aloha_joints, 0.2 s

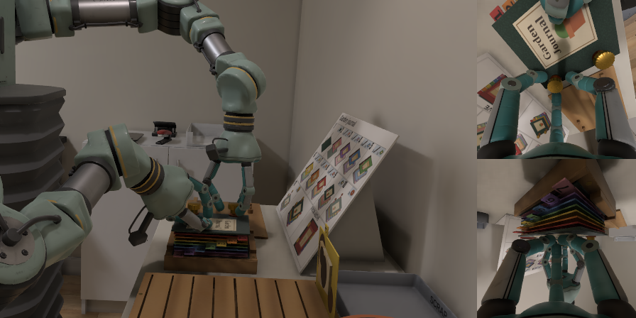R joints 32 31 -61 126 35 -74 -4, 468 -4 889, 62 53 -58, -35 84 40, 6, tips 0 -11 146, 10 6 146, -9 5 146. L joints 101 14 -128 86 -91 65 -141, 531 76 894, 0 -2 -100, -99 12 0, 36, tips 0 25 146, 22 -12 146, -23 -13 146. Torso joints 401. Base. Camera 414 -905 1168, 12 98 -18, 99 -11 6
[1.770, 0.239, -2.237, 1.503, -1.584, 1.129, -2.463, 0.25, 0.000, 0.025, 0.146, 0.022, -0.012, 0.146, -0.023, -0.013, 0.146, 0.553, 0.543, -1.064, 2.206, 0.617, -1.293, -0.068, 0.04, 0.000, -0.011, 0.146, 0.010, 0.006, 0.146, -0.009, 0.005, 0.146, 0.401, 0.000, 0.000, 0.000]

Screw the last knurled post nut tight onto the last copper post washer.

[1.772, 0.245, -2.233, 1.515, -1.606, 1.127, -1.852, 0.25, 0.000, 0.026, 0.146, 0.023, -0.013, 0.147, -0.023, -0.013, 0.147, 0.552, 0.543, -1.066, 2.201, 0.617, -1.289, -0.069, 0.07, 0.000, -0.016, 0.148, 0.010, 0.006, 0.146, -0.009, 0.006, 0.147, 0.401, 0.000, 0.000, 0.000]
